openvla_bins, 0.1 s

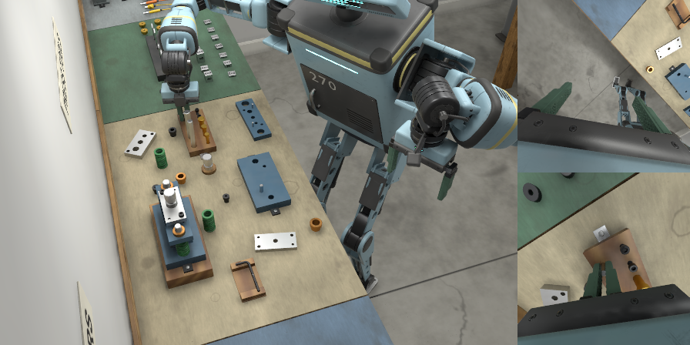R -236 -179 1777, 4 69 72, 100 -6 0, 9. L 329 15 1159, 4 69 72, -74 -47 49, 110. Base. Camera 2060, -4 -69 -72

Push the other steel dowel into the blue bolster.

128 124 124 128 128 128 0 128 128 128 128 128 128 255 128 128 128
